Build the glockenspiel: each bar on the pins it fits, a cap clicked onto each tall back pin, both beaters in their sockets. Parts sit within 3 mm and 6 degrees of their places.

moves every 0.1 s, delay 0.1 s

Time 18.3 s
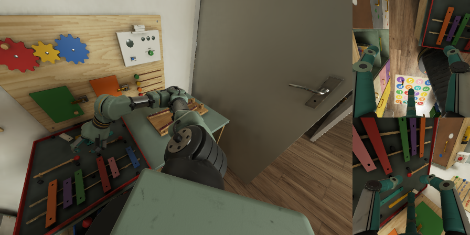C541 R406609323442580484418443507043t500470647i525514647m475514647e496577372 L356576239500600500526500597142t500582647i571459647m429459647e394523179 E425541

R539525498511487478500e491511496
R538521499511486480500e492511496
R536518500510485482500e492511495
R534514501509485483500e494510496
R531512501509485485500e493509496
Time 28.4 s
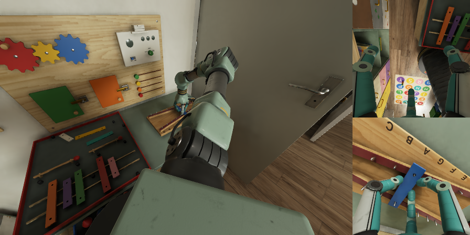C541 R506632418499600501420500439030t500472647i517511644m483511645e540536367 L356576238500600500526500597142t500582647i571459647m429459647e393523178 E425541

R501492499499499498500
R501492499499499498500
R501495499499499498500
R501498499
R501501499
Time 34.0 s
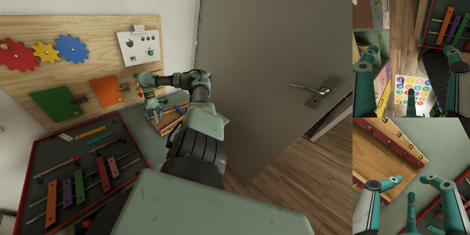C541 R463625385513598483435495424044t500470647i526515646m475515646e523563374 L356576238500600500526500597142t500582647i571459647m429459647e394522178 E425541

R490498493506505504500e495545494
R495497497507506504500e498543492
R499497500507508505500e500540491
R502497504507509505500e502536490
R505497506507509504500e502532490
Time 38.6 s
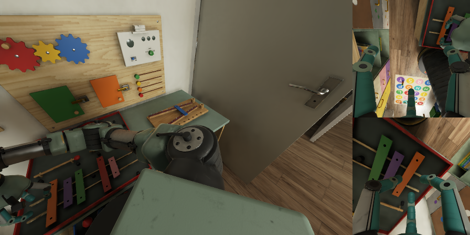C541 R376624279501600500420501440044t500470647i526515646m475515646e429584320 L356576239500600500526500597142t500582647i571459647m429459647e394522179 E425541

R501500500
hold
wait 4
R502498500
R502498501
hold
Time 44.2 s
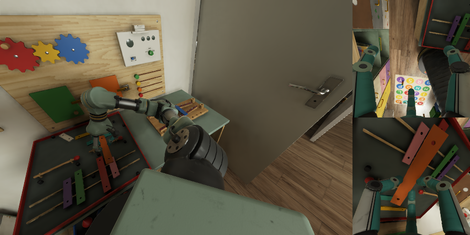C541 R413618338476594477423467445030t500472647i518510645m483510645e493591367 L356576239500600500526500597142t500582647i571459647m429459647e394522178 E425541

R549498555493500508500e571495507
R549498555e561490504
R548498555500500501500e549485503
R548498554505500496500e537478504
R547498553508500491500e528475505
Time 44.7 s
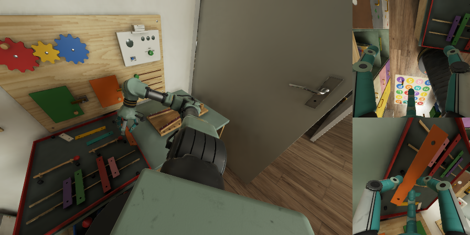C541 R432618361468590471427457447030t500471647i518510645m484510645e518586369 L356576238500600500526500597142t500582647i571459647m429459647e393522178 E425541

R547498553511500488500e522474505
R547497553512500487500e516474505
R548497553513500486500e515478503
R548497552513500486500t500514495i500493499m502492498e512482502
R545499549514500485500e507485502
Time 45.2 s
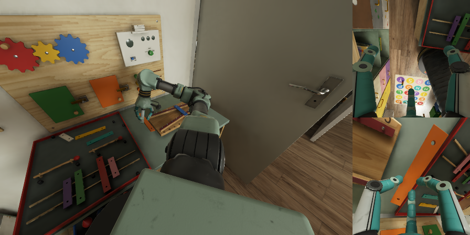C541 R452618384483597485421478442030t500471647i518510645m483510645e527577370 L356576238500600500526500597142t500582647i571459647m429459647e394522178 E425541

R541503545514500485500e504489502
R533514536511500488500e502503499
R526524527
R516525515503500497500
R508520507
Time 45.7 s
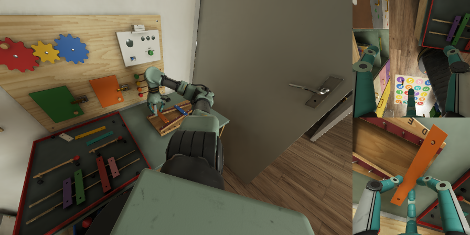C541 R466623401499600499419499441030t500472647i519510645m483511645e528579369 L356576238500600500526500597142t500582647i571459647m429459647e394522178 E425541

R503511501
hold
hold
R501499498
hold
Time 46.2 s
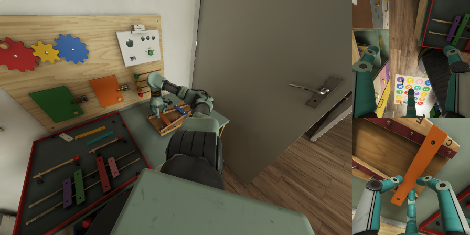C541 R467627402500600500419500441030t500472647i519510645m483511645e528582369 L356576238500600500526500597142t500582647i571459647m429459647e394522178 E425541

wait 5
R501497498
hold
hold
R501498498
hold
hold
R500499498499500499500
R500501498497501498500
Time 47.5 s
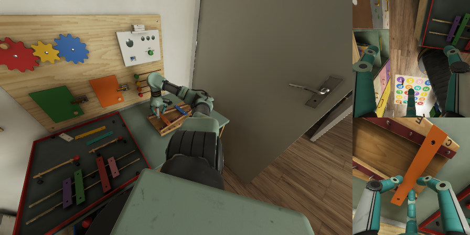C541 R467627402500600500419500441030t500472647i519510645m483511645e528582369 L356576238500600500526500597142t500582647i571459647m429459647e394522178 E425541

R500502499496502497500
R501504499
R501505499
R501505499
R501506499
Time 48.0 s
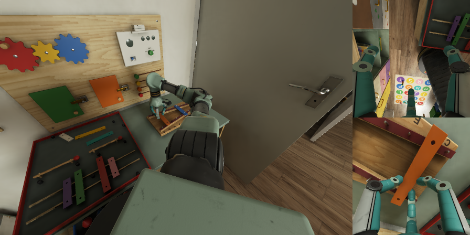C541 R467629402503600496418500442030t500472647i519510645m483511645e527580369 L356576238500600500526500597142t500582647i571459647m429459647e394522178 E425541

R501505499
R501505498
R501503498
hold
hold
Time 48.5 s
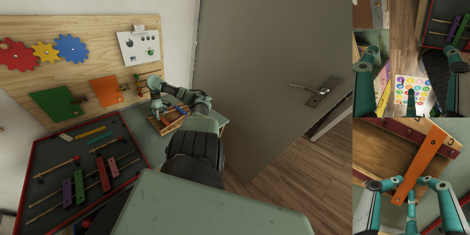C541 R467632402503600496418500442030t500472647i519510645m483511645e526582369 L356576238500600500526500597142t500582647i571459647m429459647e394522178 E425541

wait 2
Rt500508497i499496499m501496499
R501497499t500501500i500499500m500499500
Rt500499500i501501500m499501500
Rt500498500i503501500m497501500
Rt500497499i504502500m496501500
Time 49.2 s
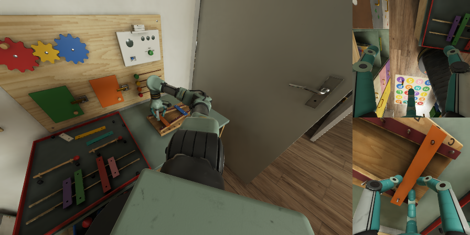C541 R467632402503600496418500442033t500469648i519511646m483512645e526582369 L356576238500600500526500597142t500582647i571459647m429459647e394522178 E425541

Ri503501500m497501500
hold
Rt500502500
R501491498t500503500i502501500m496502500
R500477496i503502501m496502501e500486504
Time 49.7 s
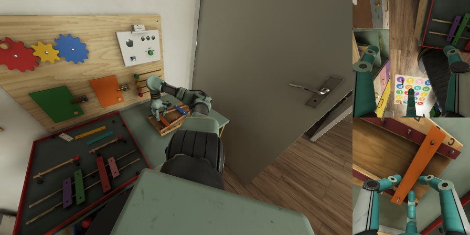C541 R467632402503600496418500442038t500469647i522512646m479513645e526582369 L356576238500600500526500597142t500582647i571459647m429459647e394522178 E425541

R496464488500500501500m496502501e501476506
R490455475499500502500t500501500e502469507
R482460460498500504500e502472506
R475473447496500506500i501501500m499500500e500482504
R471487439495500507500e498493502
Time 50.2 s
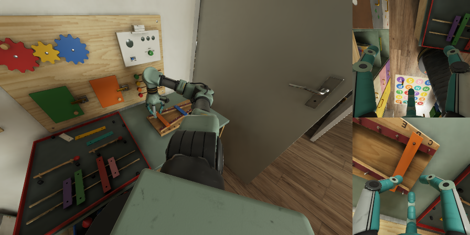C541 R462618392499600495418496442042t500470647i525514647m476515646e528572371 L356576238500600500526500597142t500582647i571459647m429459647e393522178 E425541

R470495436495500507500e494496502
R469497435495499507500e491494503
R469498435495499507500e488493504
R470498437496499507500e483496504
R472499441497500506500e476510502
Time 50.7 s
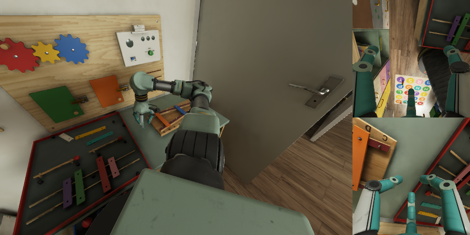C541 R448617366490599489420485442043t500470647i526515646m475515646e524570372 L356576238500600500526500597142t500582647i571459647m429459647e393522179 E425541

R473499444e468524500
R472499444500500500500e451537497
R471499442502500497500e438535495
R468498439505499495500e426527493
R466497437506499495500e419515490
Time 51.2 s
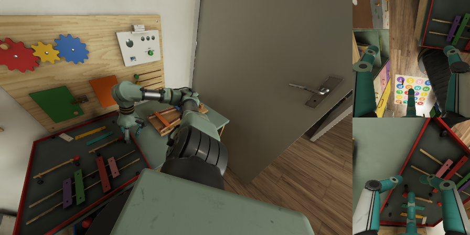C541 R437618342490599490420486442043t500470647i526515646m475515646e505581371 L356576238500600500526500597142t500582647i571459647m429459647e394522179 E425541

R466496435507499494500e414506486
R466497435507500494500e413497481
R471504442506500494500e425495479
R477513453505500495500e442499479
R486518470
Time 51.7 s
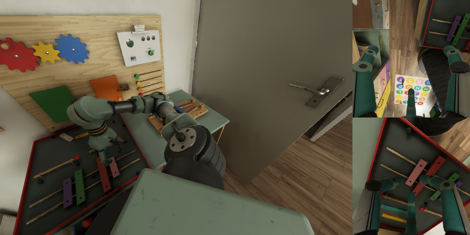C541 R424619318499600499420498441043t500470647i526515646m475515646e474581365 L356577239500600500526500597142t500582647i571459647m429459647e394522179 E425541

R493517484
R498511494
hold
R501501499
hold
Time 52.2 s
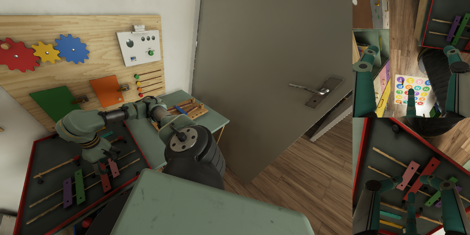C541 R422624314500600500420500441043t500470647i526515646m475515646e470584362 L356576239500600500526500597142t500582647i571459647m429459647e394522179 E425541

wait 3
R501499499
R501504499
R500516498
R500529497
R500538497
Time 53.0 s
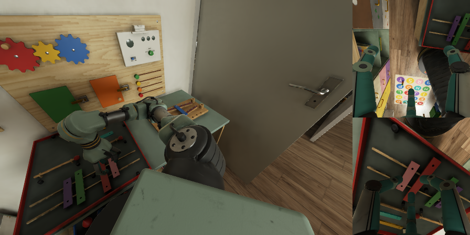C541 R422627314500600500420500441043t500470647i526515646m475515646e471587361 L356577239500600500526500597142t500582647i571459647m429459647e394522179 E425541

R500537498e509534488
R501528499e507528489
R501517499
hold
hold
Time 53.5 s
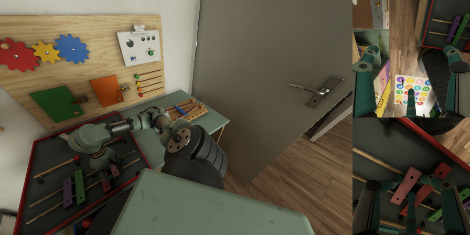C541 R422639314500600500420500441043t500470647i526515646m475515646e474597358 L356576239500600500526500597142t500582647i571459647m429459647e394522179 E425541

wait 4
R500499499
hold
hold
hold
Rt500505500i496498500m503498500
hold
Rt500505500m503498500
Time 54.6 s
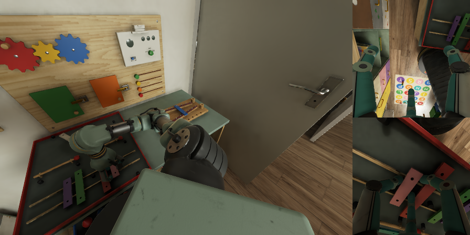C541 R422640314500600500420500441039t500473647i524514647m476514646e474597358 L356576239500600500526500597142t500582647i571459647m429459647e394522179 E425541

Rt500499500i496497500m499500500
Ri496496500
Ri495496499
Rt500506498i497498498m504497499
Rt500511497i494496497m509494497
